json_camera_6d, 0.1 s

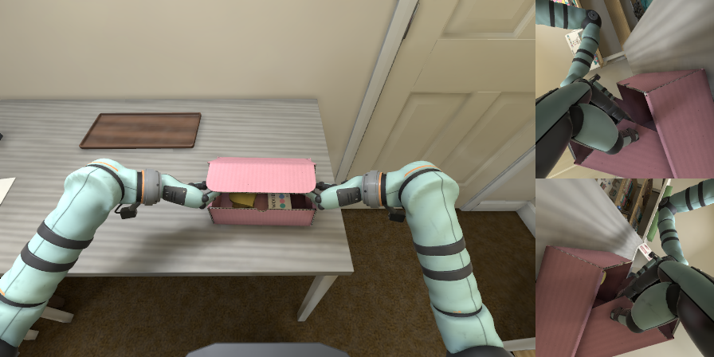R 95 18 526, -40 -27 87, -88 38 -29, 0, tips 12 33 103, 17 44 105, 3 42 104. L -115 17 529, 43 -26 86, -86 -40 31, 0, tips 12 -33 103, 15 -46 105, 3 -42 104. Base. Head 0 43. Camera 1334, 0 -61 -79
{"right": {"position": [0.095, 0.018, 0.526], "rotation": [0.254, 0.885, 0.391, -0.879, 0.379, -0.288], "gripper": 0.000, "thumb": [0.012, 0.033, 0.103], "index": [0.017, 0.044, 0.105], "middle": [0.003, 0.042, 0.104]}, "left": {"position": [-0.115, 0.017, 0.529], "rotation": [-0.268, 0.878, 0.396, -0.862, -0.402, 0.308], "gripper": 0.000, "thumb": [0.012, -0.033, 0.103], "index": [0.015, -0.046, 0.105], "middle": [0.003, -0.042, 0.104]}, "base": [0.000, 0.000, 0.000], "head": [-0.002, 0.753]}

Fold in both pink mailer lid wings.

{"right": {"position": [0.093, 0.019, 0.528], "rotation": [0.261, 0.885, 0.385, -0.872, 0.387, -0.300], "gripper": 0.000, "thumb": [0.016, 0.056, 0.093], "index": [0.016, 0.024, 0.095], "middle": [0.003, 0.039, 0.102]}, "left": {"position": [-0.114, 0.018, 0.531], "rotation": [-0.273, 0.880, 0.388, -0.856, -0.407, 0.320], "gripper": 0.000, "thumb": [0.013, -0.032, 0.103], "index": [0.017, -0.046, 0.106], "middle": [0.003, -0.043, 0.104]}, "base": [0.000, 0.000, 0.000], "head": [-0.003, 0.753]}
